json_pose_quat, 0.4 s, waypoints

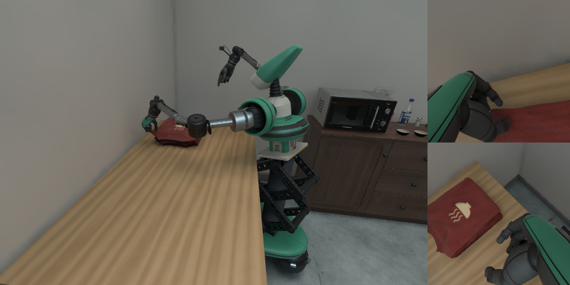R 462 36 1166, -22 64 -73, 76 -36 -54, 27, tips 15 18 124, 15 76 125, 6 43 74, -10 40 66, -21 39 59. L 674 428 879, 8 -44 -89, -71 -66 26, 11, tips 15 -28 124, 15 -65 125, 6 -44 70, -10 -40 65, -22 -39 57. Base. Camera -498 1199 1434, 59 -69 -42, -75 -66 4
{"right": {"position": [0.462, 0.036, 1.166], "rotation": [0.360, -0.821, -0.439, -0.059], "gripper": 0.027, "thumb": [0.015, 0.018, 0.124], "index": [0.015, 0.076, 0.125], "middle": [0.006, 0.043, 0.074], "ring": [-0.010, 0.040, 0.066], "little": [-0.021, 0.039, 0.059]}, "left": {"position": [0.674, 0.428, 0.879], "rotation": [0.196, 0.901, -0.366, 0.124], "gripper": 0.011, "thumb": [0.015, -0.028, 0.124], "index": [0.015, -0.065, 0.125], "middle": [0.006, -0.044, 0.070], "ring": [-0.010, -0.040, 0.065], "little": [-0.022, -0.039, 0.057]}, "base": [0.000, 0.000, 0.000]}

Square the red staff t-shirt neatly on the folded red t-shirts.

{"right": {"rotation": [0.358, -0.822, -0.438, -0.063], "index": [0.015, 0.077, 0.125], "ring": [-0.010, 0.040, 0.065]}, "left": {"position": [0.676, 0.430, 0.886], "rotation": [0.154, 0.902, -0.377, 0.143], "gripper": 0.018, "thumb": [0.015, -0.024, 0.124], "index": [0.015, -0.069, 0.126], "middle": [0.006, -0.044, 0.073], "ring": [-0.010, -0.040, 0.066], "little": [-0.022, -0.039, 0.060]}}
